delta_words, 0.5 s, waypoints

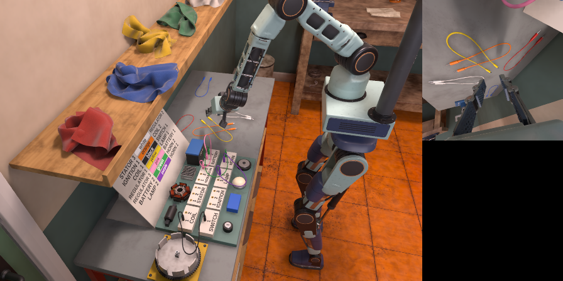R -15 813 1114, -29 71 64, -95 -15 -27, 40. Base. Camera 1721, -2 66 75, 100 3 0

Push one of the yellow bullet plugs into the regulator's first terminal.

R left 32 down 44 away 40 tipaway 17 ccw 18 tipright 1
